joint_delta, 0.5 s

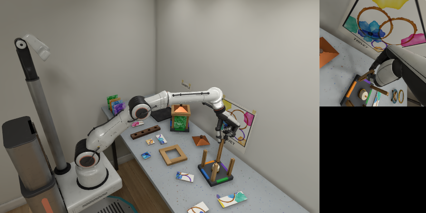R joints 20 45 49 -38 74 -22, 754 -320 150, -32 -21 -92, 90 -37 -23, 2, tips 22 48 176, 24 79 179, 9 64 89, -14 62 79, -31 60 72. Torso joints 406. Base. Camera -94 -799 903, 53 68 -51, 80 -60 2

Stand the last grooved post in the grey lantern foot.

R553395672664316519498t502520494i502481493m500500500r500500500l501500500
